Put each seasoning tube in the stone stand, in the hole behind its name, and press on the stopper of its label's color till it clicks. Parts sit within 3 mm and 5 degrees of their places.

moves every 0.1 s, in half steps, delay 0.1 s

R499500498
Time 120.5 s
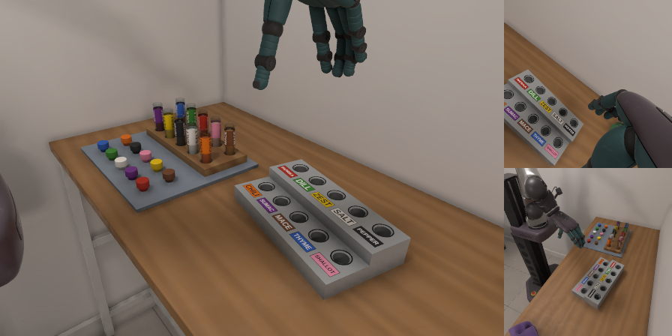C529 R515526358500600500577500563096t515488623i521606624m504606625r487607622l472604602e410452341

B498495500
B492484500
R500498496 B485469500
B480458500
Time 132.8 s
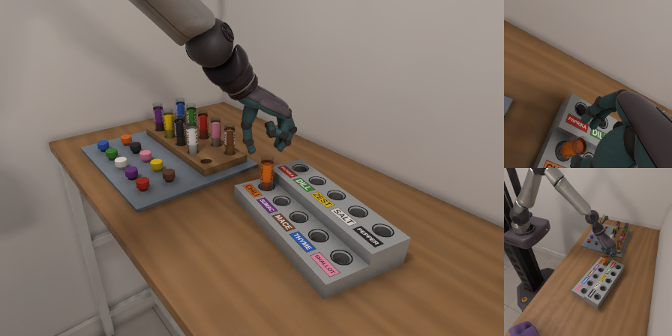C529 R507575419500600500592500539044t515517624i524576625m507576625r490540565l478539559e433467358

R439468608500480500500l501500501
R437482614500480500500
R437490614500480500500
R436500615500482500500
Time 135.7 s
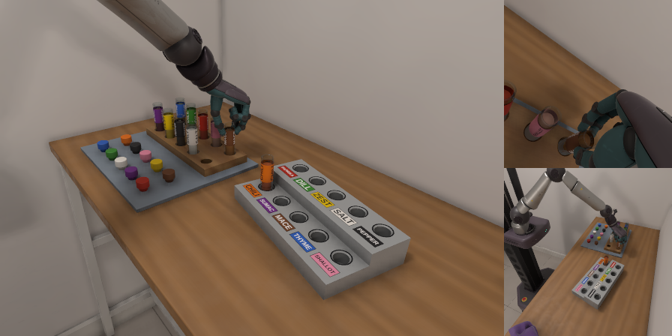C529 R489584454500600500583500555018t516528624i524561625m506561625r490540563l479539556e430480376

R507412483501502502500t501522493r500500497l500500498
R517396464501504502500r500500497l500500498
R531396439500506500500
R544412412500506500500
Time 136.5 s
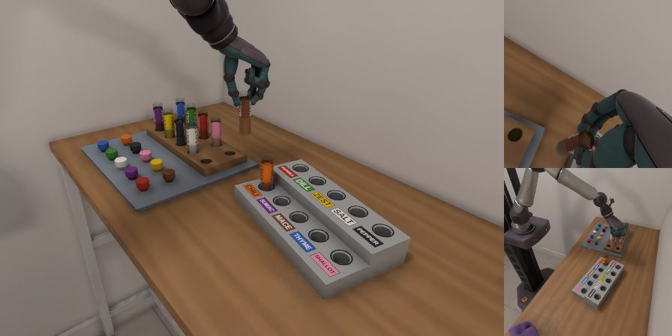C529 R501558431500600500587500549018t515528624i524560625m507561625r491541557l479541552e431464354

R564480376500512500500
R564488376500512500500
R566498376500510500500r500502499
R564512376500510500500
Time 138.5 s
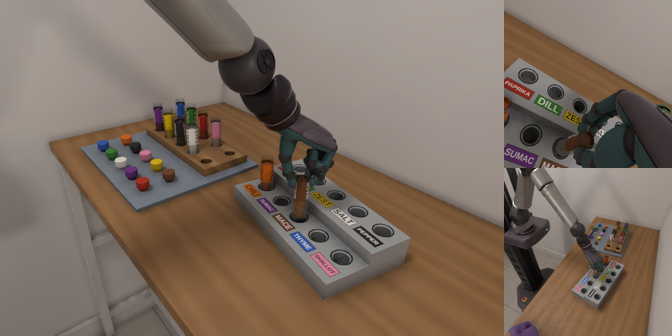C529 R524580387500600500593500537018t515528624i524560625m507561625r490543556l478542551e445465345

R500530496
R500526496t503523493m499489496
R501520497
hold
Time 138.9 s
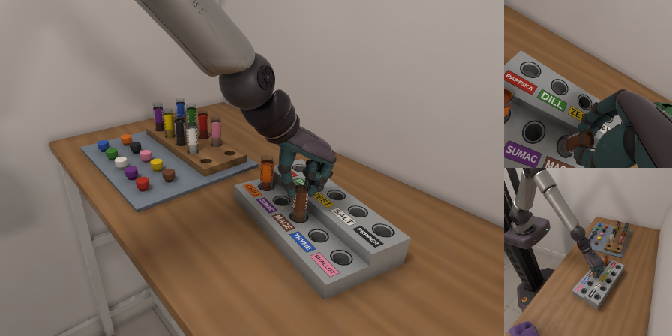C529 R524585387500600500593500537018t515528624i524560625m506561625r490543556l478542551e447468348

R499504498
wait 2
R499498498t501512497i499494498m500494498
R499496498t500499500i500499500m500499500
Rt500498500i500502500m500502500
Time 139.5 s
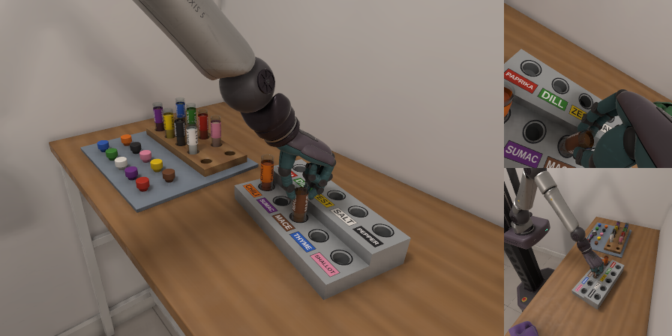C529 R524586387500600500593500537019t516527624i524561626m506561626r490543556l478542551e447468348

R499496498t500496500i500504500m500504500
Rt500491500i500513500m500513500r500499502l500499501
Rt500489500i500515500m500515500r500497503l501497503
Rt500494500i500511500m500510500r500499505l500498505
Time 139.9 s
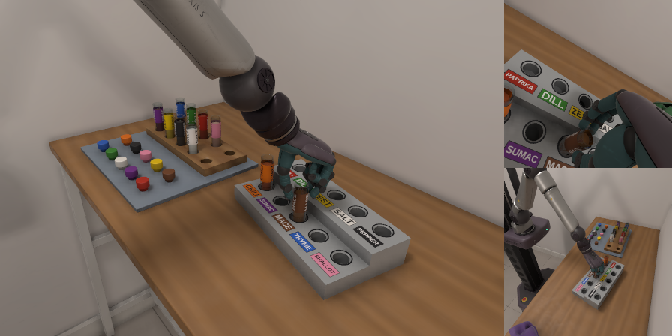C529 R524586387500600500593500537034t516521625i524569626m506570626r490542557l478541552e447468348

Ri500504500r500499503l500499503
Rr500501505l500500502
R499484498r500499505l501500502
R497456499
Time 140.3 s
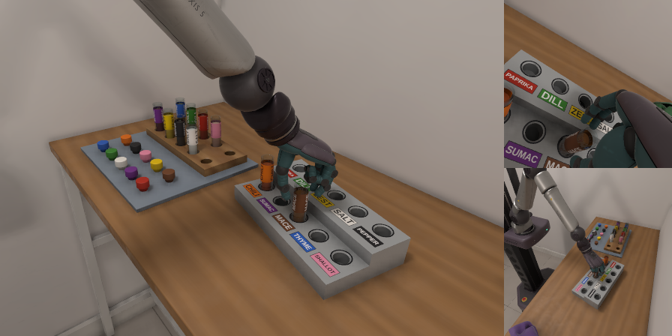C529 R524586387500600500593500537045t515517624i524577626m506577626r490541563l478539556e447468348

R482436518r500500502
R455434548500496500500r500500501l500500502e449472493
R429448580500494500500e437480517
R413462597500492500500l500500502e434486530
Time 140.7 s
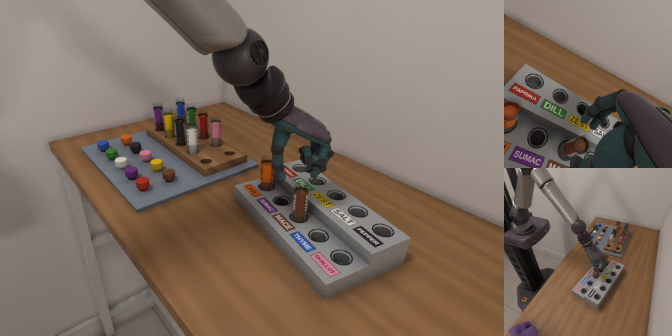C529 R519576394500600500592500538045t515517624i524577626m506577626r490540566l479539558e439464346

R406474605500492500500
R406480605500490500500
R404486606500488500500
R405488603500488500500
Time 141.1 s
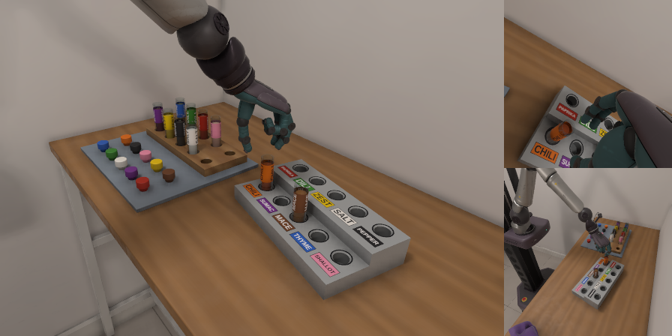C529 R503572412500600500590500543045t515517624i524577626m506577626r490540566l479539559e428463353

R403490604500488500500
R404492606500488500500
R404494606500488500500
R404496606500488500500
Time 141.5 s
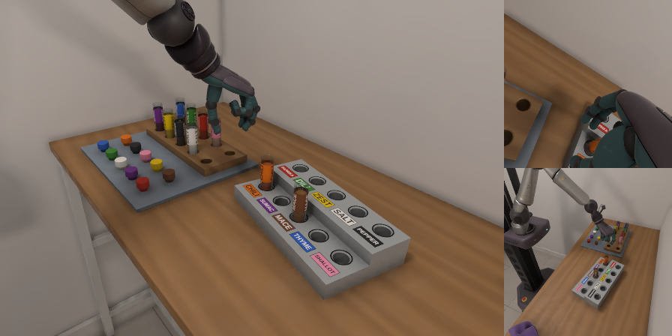C529 R489571428500600500587500549045t515517624i524577626m506577626r490540566l479539559e422464358

R403502604500490500500
R405508603500490500500
R415518592
R432530574
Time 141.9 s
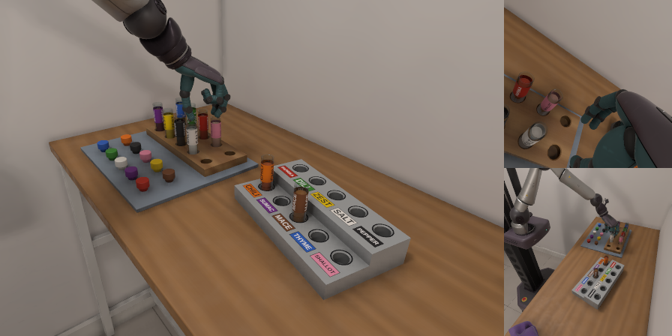C529 R473571446500600499584500554045t515517624i524577626m506577626r490540566l479539559e415468366

R455530548
R478520523
R492508506
hold
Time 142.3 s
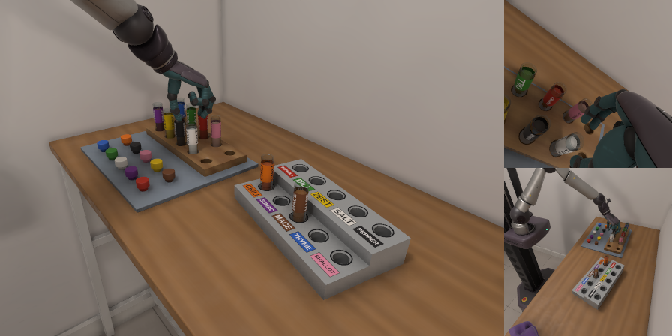C529 R466576455500600499584500555045t515517624i524577626m506577626r490540566l479539559e411473373

hold
hold
R499518498t500505500i500494500m500494500
R501536497
R501548497t499505500i500494500m500494500
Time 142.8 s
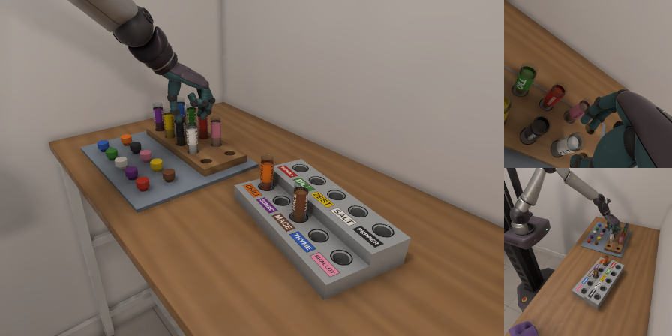C529 R466579455500600499584500555037t516520625i524572626m506572626r490540566l479539559e411474374

R501544497t499504500i500494500m500494500
R501528497t500504500i500494500m500494500
R500514496t500505500i500493500m500494500
Rt500505500i500493500m500494500
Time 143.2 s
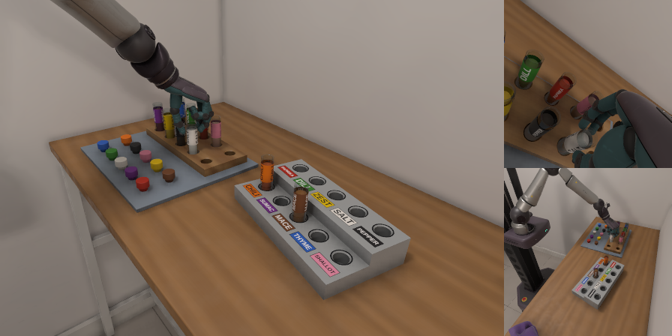C529 R466585455500600499584500555025t515525625i524565626m506565626r490540566l479539559e410477378

Rt500505500i500493500m500494500
Rt500501500i500498500m500494500
Rt501506498i499496498m500497498
Rt501516495i498493497m500494496r500500498l500500498
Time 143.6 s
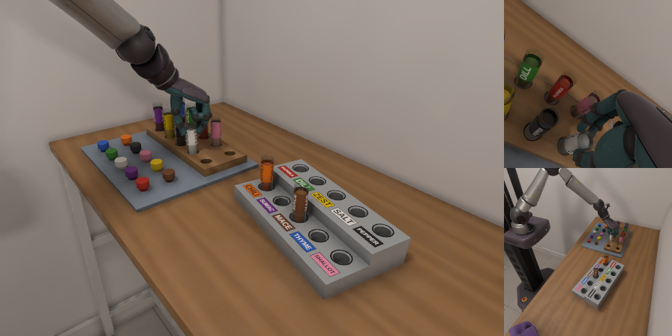C529 R466585455500600500584500555021t515525625i524561626m506561626r490540566l479539559e410477378

Rt502523493i498490496m499492495r500500497l501500497
Rt502521494
Ri498489497m499491496r500500497l501501497
Rt502520494r500500497
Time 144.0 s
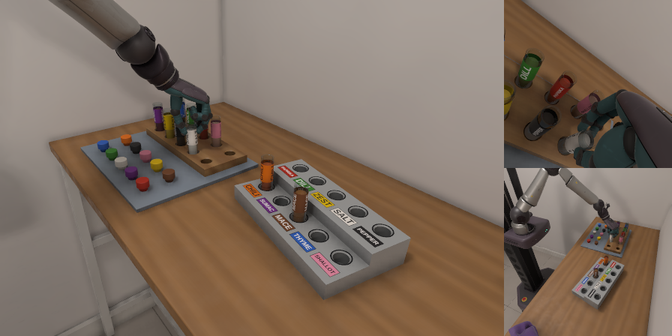C529 R466585455500600499584500555018t515528624i524561625m506561625r490540563l479539556e410477378

Rt502521493i498489496l500500498
Rm500490496r500500497l500500498
R501496497t502522493l500500498
Ri498488496r500501497l500501498
Rt502522493l500501498
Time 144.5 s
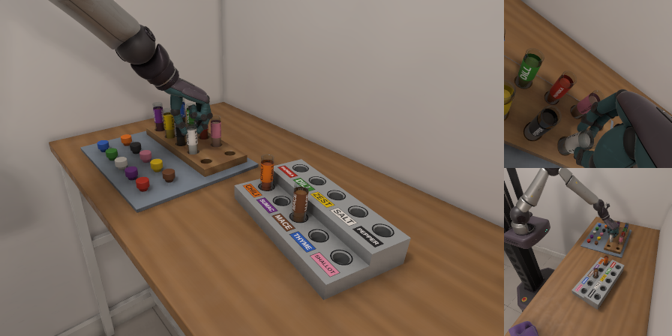C529 R466585455500600499584500555018t515528624i524560625m506561625r490540559l479540553e410477378

R499498498m500489495
Rr499501499l500501499
hold
R499486498
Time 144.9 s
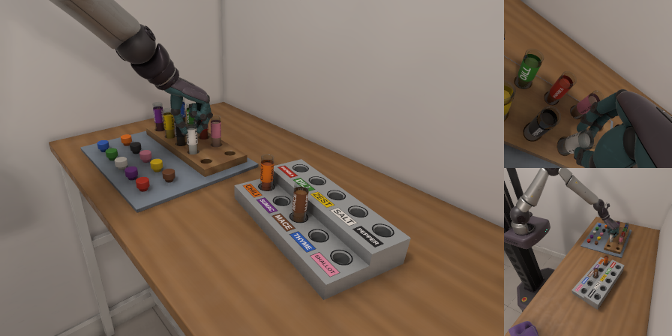C529 R466585455500600500584500555017t515528624i525560625m506561625r490541557l478541551e410477378

R501468497r500501499
R509440491e518470466
R523416479
R543406462500502500500
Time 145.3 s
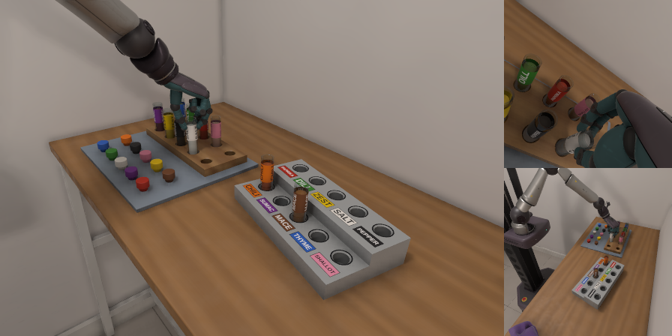C529 R466579454500600500584500555017t515528624i525560625m506561625r490542556l478542551e412473373

R566412441501504502500
R585428424501506502500
R598442415500506500500
R602454411500506500500
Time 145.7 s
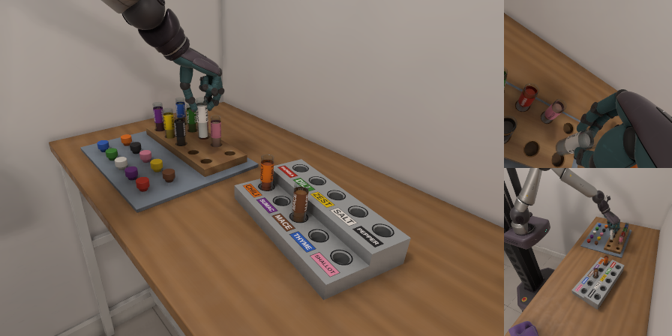C529 R478565445500600500585500553017t515528624i525560625m506561625r490542556l478542551e418465362

R604462410500508500500
R606468409500508500500
R607474406500508500500
R609480405500508500500
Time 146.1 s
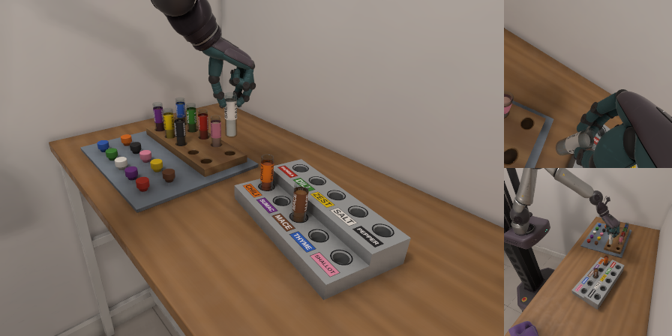C529 R495559430500600500587500549017t515528624i525560625m506561625r490542556l478542551e426462353

R609482405500510500500
R609484405500510500500
R607488406500510500500
R609494405500508500500t503523493i497488496
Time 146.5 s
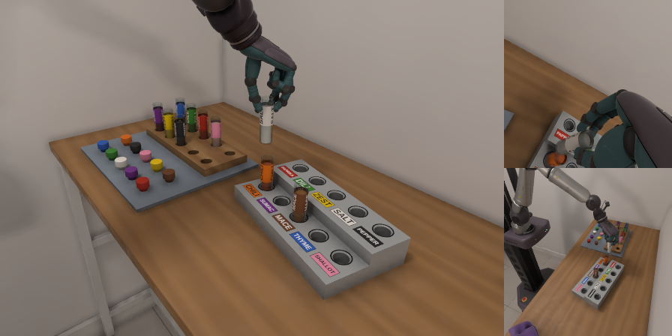C529 R514556415500600500590500544017t515528624i525560625m506561625r490542556l478542551e434462347

R607498406500508500500
R607504406502508499500
R608512408501508497500
R604530410
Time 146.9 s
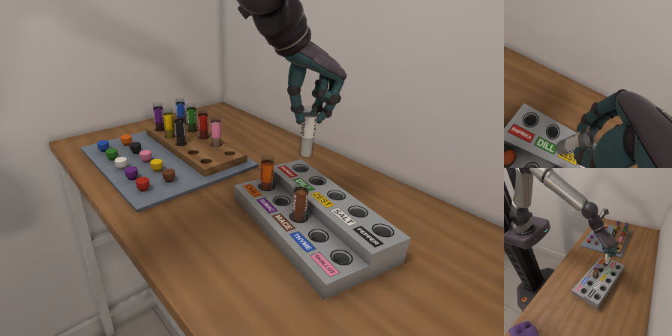C529 R532556399499600500592501540017t515528624i525560626m506561625r490542556l478542551e443464342

R598548415500506500500
R579564430
R552574453
R527562475
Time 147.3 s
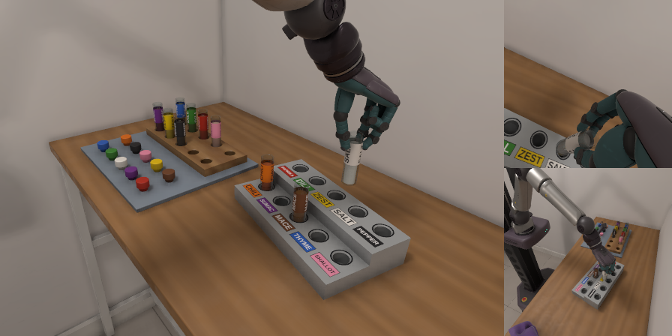C529 R548565386499600500593501537017t515528624i525560626m506561625r490542556l478542551e455470338

R510538488
hold
hold
hold
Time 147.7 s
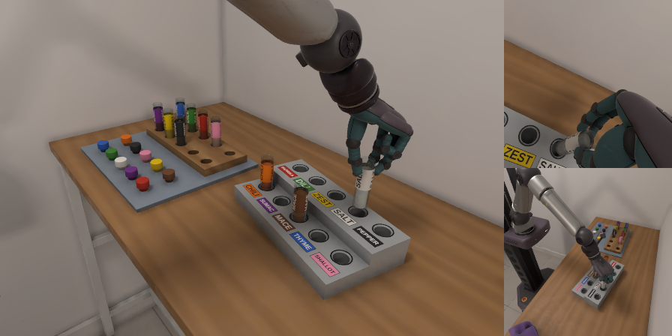C529 R550571384499600500593501537017t515528624i525560626m506561625r490542556l478542551e458472338

hold
hold
hold
R498498501
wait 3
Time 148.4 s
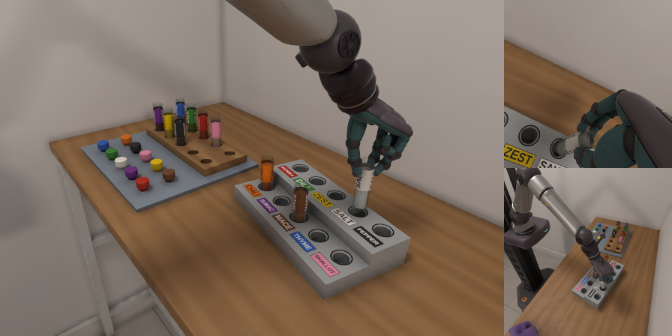C529 R550571384500600500593500537017t515528624i525560626m506561625r490542556l478542551e458472339

R497506499
R497514499
R497522499
R499526498
R499530498
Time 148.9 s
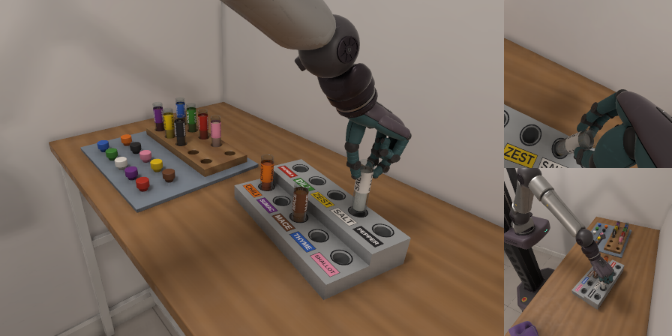C529 R550574384500600500593500537017t515528624i525560626m506561625r490542556l478542551e459473339

R500530500
R500526500
R500520500
hold
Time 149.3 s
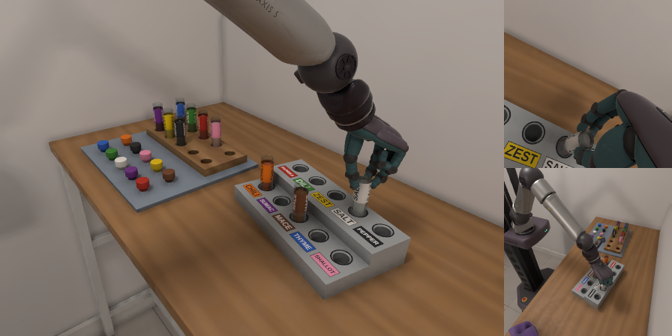C529 R550579384499600500593501537017t515528624i525560626m506561625r490542556l478542551e461475340

hold
hold
R497496499t503517495i498490497m500492497
Rt501506499i499497499m500497499
R497494499t500499500i500501500m500501500
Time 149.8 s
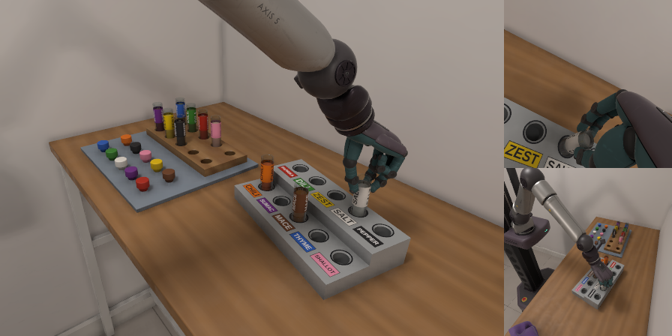C529 R550580384500600500593501537018t515528624i525560626m506561625r490542556l478542551e461475341

Rt500497500i500503500m500503500
Rt500496500i500505500m500505500
R499498498t500487499i500517499m500515499r500500503l501498502
Rt500490500i499514500m500513500r500499504l501497503
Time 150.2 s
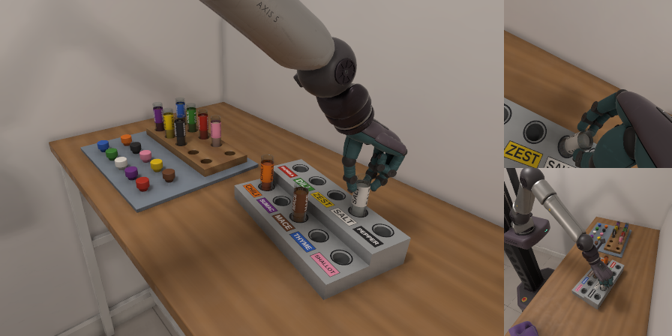C529 R550580384500600500593501537026t515524625i525565626m506566626r490542556l478542551e461475341

Rt500495500i499509500m500508500r500500505l500498505
Ri499501500r500500504
R499484498r500500503l500500503
R497458499t500501500
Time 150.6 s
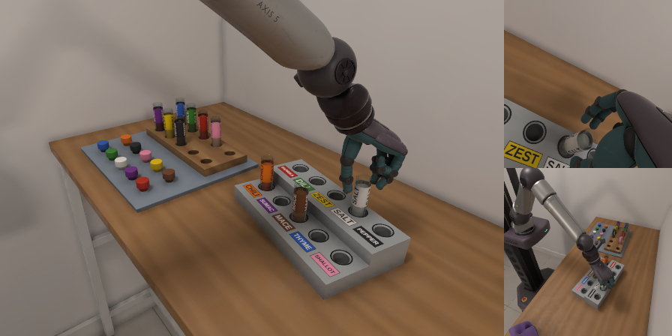C529 R550580384500600500593500537046t515516624i524577626m506577625r490542561l478539556e461475341

R484440517r500500502l501500502
R457440547500498500500
R430452577500496500500l500500502
R414468594500494500500r500499501
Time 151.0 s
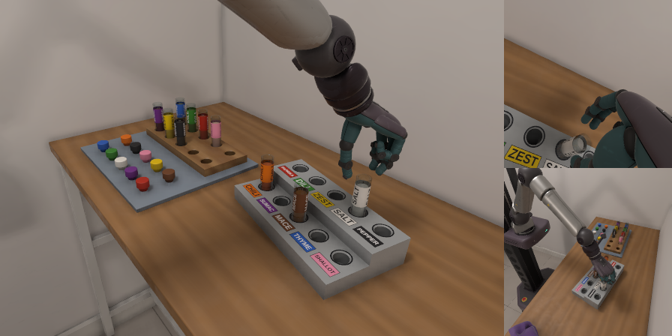C529 R546571389500600500593500538044t515517624i524576626m506577625r490542564l479539558e454471343

R410478601500494500500l500500501
R409486602500492500500r500499501
R409490602500492500500r500499501
R407492603500492500500
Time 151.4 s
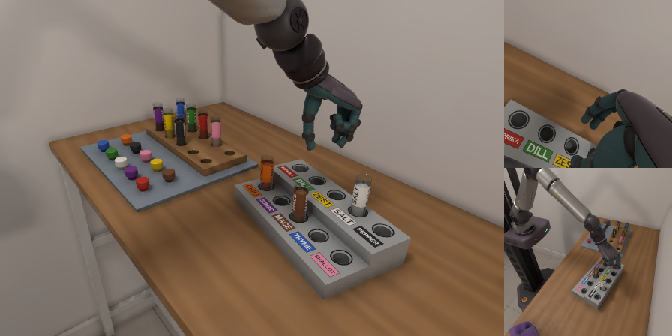C529 R532567406500600500591500541044t515517624i524576626m506577625r490541565l478539559e444468351

R407494603500492500500
R407496603500490500500
R409498602500490500500e457506543
R409498602500490500500
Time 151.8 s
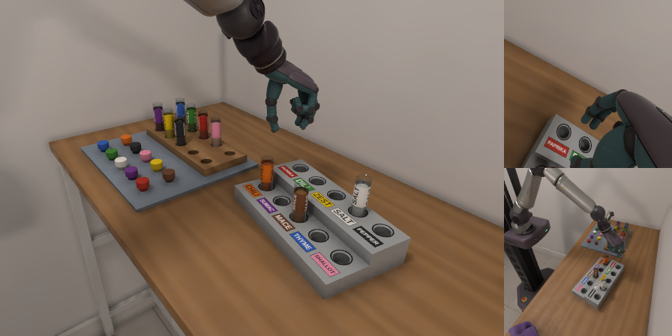C529 R516567424500600500589500546044t515517624i524576626m506577625r490540566l479539560e435469359

R409500602500490500500
R409502602500490500500
R408506600500492500500
R408508600500492500500
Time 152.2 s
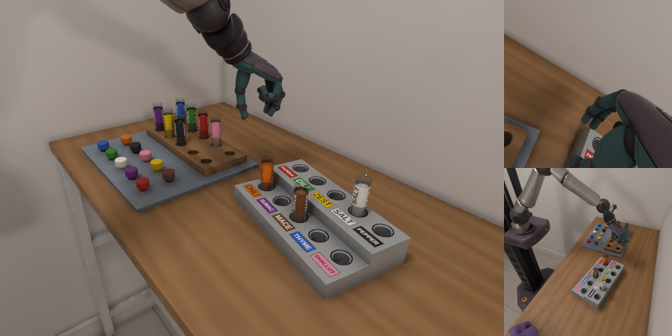C529 R503567439500600500586500550044t515517624i524576626m506577625r490540566l479539560e430470365

R409514599500492500500
R409522599
R421532586502496499500
R439542565
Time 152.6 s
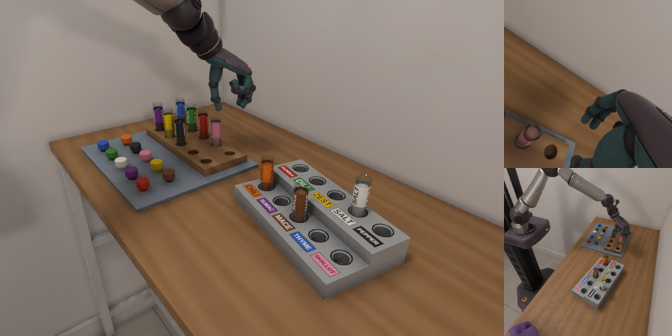C529 R487569456500600499584501554044t515517624i524576626m506577625r490540566l479539560e423475374

R462540540
hold
hold
R499500498
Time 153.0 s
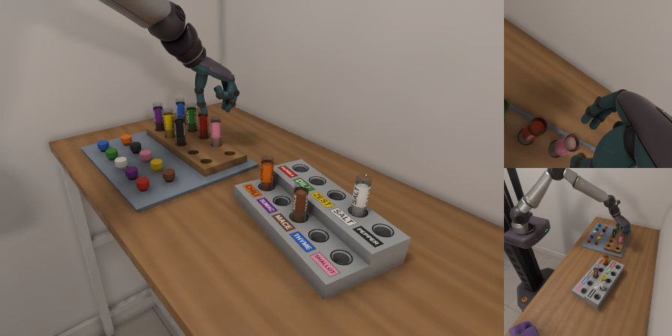C529 R479576466500600500584500555044t515517624i524576626m506577625r490540566l479539560e419481381

hold
hold
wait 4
R502516495t500505500i500494500m500495500
R502536495
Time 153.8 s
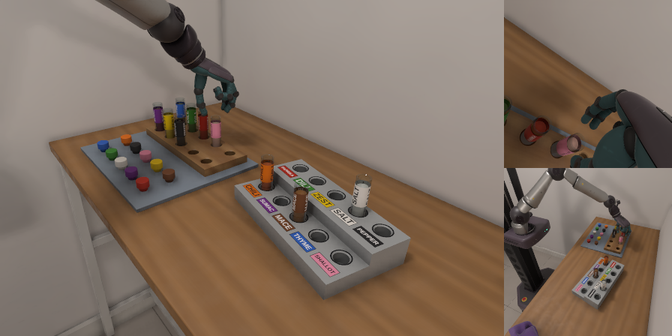C529 R479577466500600500584500555042t515518624i524575626m506576625r490540566l479539560e419482381

R502548495t500505500i500494500m500495500
R501544497t500504500i500494500m500495500
R501528497t500504500i500494500m500495500
Rt500504500i500494500m500495500
